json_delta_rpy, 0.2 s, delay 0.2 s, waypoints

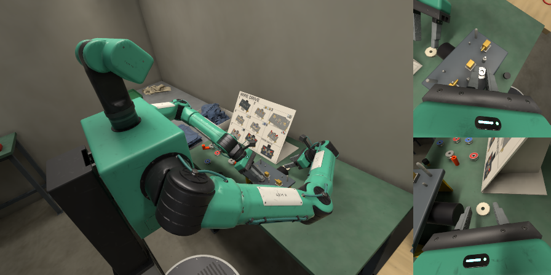R 694 -21 52, -18 73 -66, 97 24 1, 51. L 485 -32 115, 32 -59 -74, -88 -48 0, 15. Base. Camera -4 -575 851, 37 74 -56, 82 -54 -18

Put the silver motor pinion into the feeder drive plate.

{"right": {"position": {"x": -0.4, "y": -0.1, "z": 0.3}}, "left": {"position": {"x": 0.0, "y": 0.0, "z": -1.0}, "rotation": {"roll": 0.2, "pitch": 0.2, "yaw": -0.6}, "grip": 0.25}, "base": {"forward": -0.1, "left": -0.7, "turn_left": 0.0}}
